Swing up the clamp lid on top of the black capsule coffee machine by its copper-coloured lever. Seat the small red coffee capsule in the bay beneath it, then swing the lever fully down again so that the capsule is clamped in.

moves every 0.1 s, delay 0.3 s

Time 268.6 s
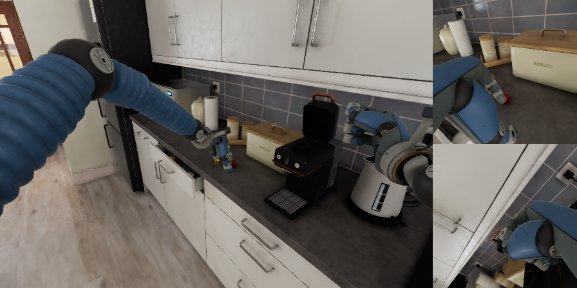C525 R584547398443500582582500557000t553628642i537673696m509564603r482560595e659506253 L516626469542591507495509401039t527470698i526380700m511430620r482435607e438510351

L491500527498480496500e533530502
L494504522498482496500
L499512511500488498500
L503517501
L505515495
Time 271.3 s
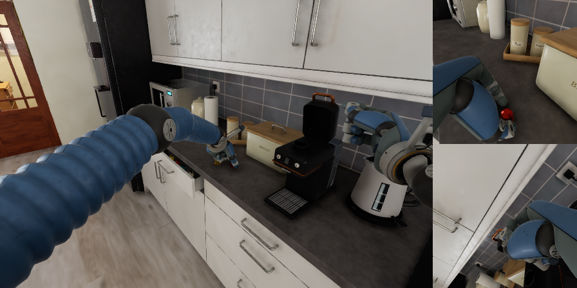C525 R583547397443500582582500557000t553628642i537673696m509564603r482560595e658505253 L522640492546587517537499407021t526457698i528390700m511430619r482435607e463540353

Lt500496500i501505500
Li501505500
Lt500496500i500505500
Lt500496500i500505500
Lt499500500i500501500
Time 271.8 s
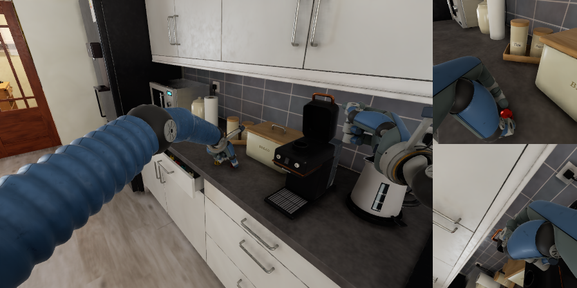C525 R583547397443500582582500557000t553628642i537673696m509564603r482560595e658506253 L522640492546587518537500407013t527453698i529397700m511430620r482435607e463540353

Lt500497499i500503499m500500498r500500498
Lt501494498i501506498m500501495r500500495
Lt501492498i501508498m500501495
Li501507498m500500495r500500495
Lt501492498i501508498m500500495r500500495
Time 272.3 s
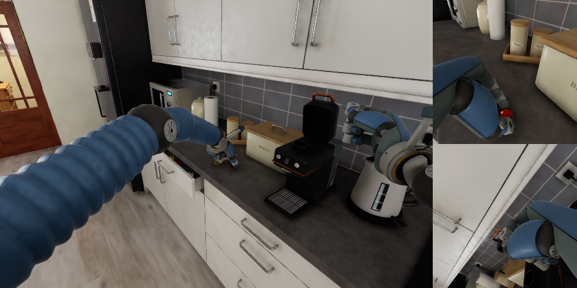C525 R583547397443500582582500557000t553628642i537673696m509564603r482560595e658506253 L522640492546587518537500407010t526451698i529400700m511430618r482435606e463540353

L498497496m500500495
L497497496m500500495r500499496
Lm500500495r500499496
Lm500500495r500499496
L499498497500500499500m500500495r500499496
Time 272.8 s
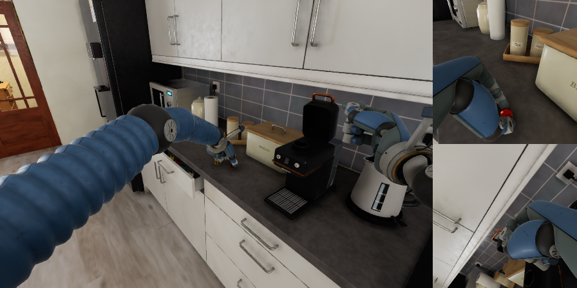C525 R583547397443500582582500557000t553628642i537673696m509564603r482560595e658506253 L522640492546587518537500407008t527450698i529401700m511430610r482435598e463540353

hold
Lm500498497r500498497
L499494496500500500500
L500485496
L500473495
